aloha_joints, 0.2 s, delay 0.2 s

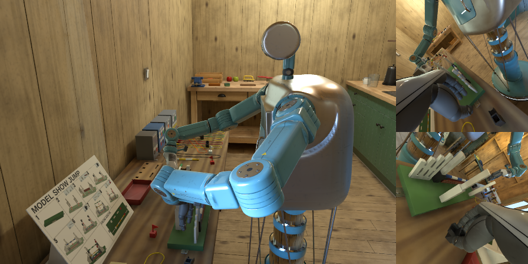R joints 54 28 -57 57 94 -70 -105, 530 -169 78, 25 9 -96, -36 93 0, 17, tips 15 30 124, 22 62 125, 4 62 125. L joints 61 68 -76 106 109 -60 -71, 370 261 162, 0 0 -100, 10 99 0, 25, tips 16 -27 124, 22 -67 126, 4 -67 125. Torso joints 364. Base. Camera 208 1074 725, 14 -94 -30, -99 -14 -1
[1.056, 1.184, -1.325, 1.849, 1.899, -1.045, -1.244, 0.26, 0.016, -0.027, 0.124, 0.022, -0.067, 0.126, 0.004, -0.067, 0.125, 0.948, 0.482, -0.986, 0.992, 1.642, -1.213, -1.838, 0.18, 0.015, 0.030, 0.124, 0.022, 0.062, 0.125, 0.004, 0.062, 0.125, 0.364, 0.000, 0.000, 0.000]

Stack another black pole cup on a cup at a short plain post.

[1.055, 1.184, -1.326, 1.848, 1.899, -1.045, -1.245, 0.27, 0.016, -0.027, 0.124, 0.022, -0.067, 0.126, 0.004, -0.067, 0.125, 0.971, 0.496, -1.018, 1.023, 1.666, -1.218, -1.819, 0.02, 0.017, 0.046, 0.119, 0.021, 0.051, 0.122, 0.004, 0.057, 0.123, 0.365, 0.000, 0.000, 0.000]
